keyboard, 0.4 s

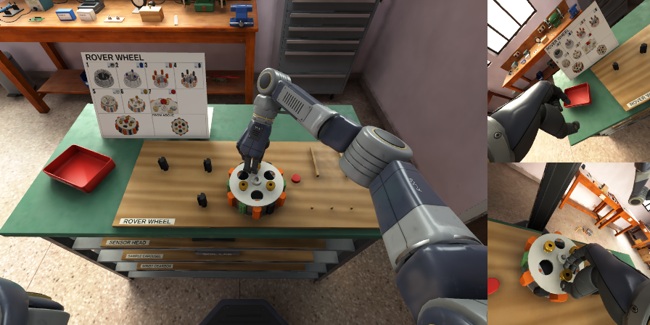R 40 539 408, 1 100 0, -49 0 -87, 23, tips 13 27 124, 23 65 125, 6 64 125, -10 41 56, -22 41 51. L -497 334 249, 0 100 0, 0 0 -100, 25, tips 15 -19 125, 15 -75 126, 6 -44 75, -10 -40 66, -21 -39 59. Base. Head 0 52. Camera 636, 0 79 61, 100 0 0

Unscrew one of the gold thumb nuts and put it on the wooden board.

R> d1 e50 z4 thumb 0 -2 0 index 0 1 0 middle 0 3 0 L> d1
